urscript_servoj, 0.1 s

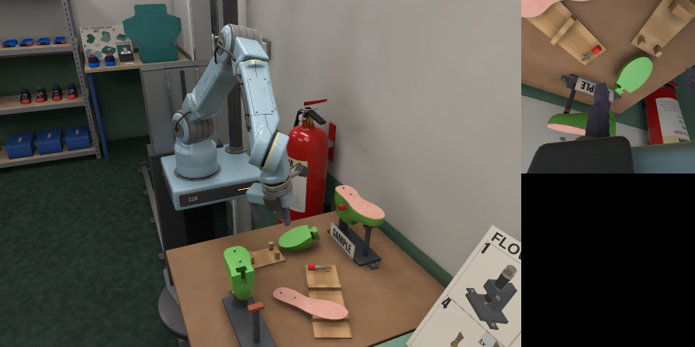R joints -20 40 -23 91 15 66 15, 614 92 173, 0 21 -98, -77 -62 -14, 72. Torso joints 583. Camera 1311 -233 698, -83 31 -46, 36 93 -1
servoj([-0.3494, 0.6914, -0.4012, 1.5824, 0.2566, 1.1551, 0.2561])
rq_move(1)
set_torso([0.583])

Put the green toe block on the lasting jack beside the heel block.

servoj([-0.4173, 0.7078, -0.4260, 1.6570, 0.4132, 1.1034, 0.4855])
